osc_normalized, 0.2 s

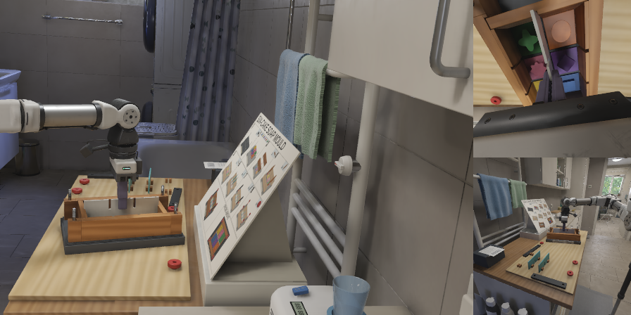R 669 -164 96, 1 1 -100, -23 97 1, 3. Camera 760 -1424 552, 14 96 -25, 99 -13 7

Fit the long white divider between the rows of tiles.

[0.000, -0.001, -0.091, 0.000, 0.000, 0.000, 0.99]
